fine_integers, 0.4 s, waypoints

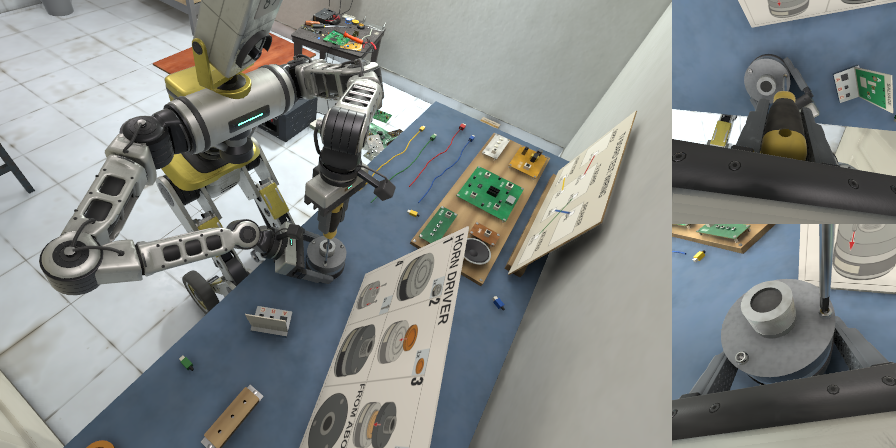R 439 -52 805, 56 66 -50, 76 -65 -1, 92. L 463 -79 993, 0 0 -100, 3 -100 0, 33. Base. Camera 749 -440 1538, -39 51 -77, 71 69 10
43907,-5214,80510,-21862,-10047,-12578,9236,46278,-7860,99348,31392,521,-22,3262,0,0,0

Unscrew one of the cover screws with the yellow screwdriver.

43990,-5184,80412,-21877,-10041,-12571,8817,46241,-8049,99037,30138,9003,-35,1757,-1,0,-2
